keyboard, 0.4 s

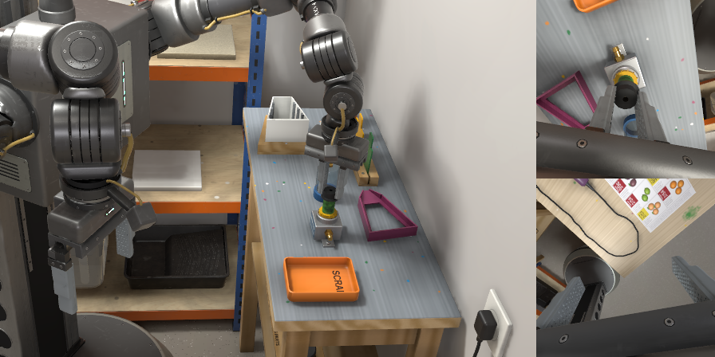R -171 634 715, 0 100 0, -42 0 -91, 110. L 179 819 1207, 0 100 0, -89 0 46, 25. Base. Camera 926, 4 55 83, 100 -7 0

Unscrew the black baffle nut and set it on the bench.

L> q51 x10
